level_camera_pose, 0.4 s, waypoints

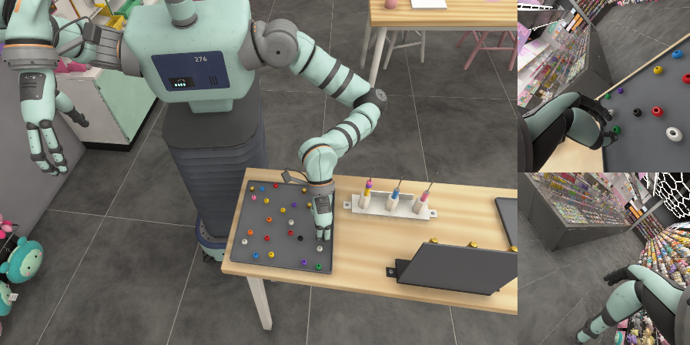R -323 341 348, 0 100 0, -3 0 -100, 81, tips 13 -10 103, 18 89 104, 3 90 105. L 87 754 398, 0 100 0, -16 0 99, 17, tips 12 -24 104, 20 -54 105, 5 -54 105. Base. Camera 1592, -7 78 62, 100 9 0
R419585337500600500497500400081t500500500i500500500m500500500 L522689349500600500484500599017t500500500i500500500m500500500 B500500500

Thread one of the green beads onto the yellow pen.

L522694349500600500484500599008t500495500i500505500m500504500
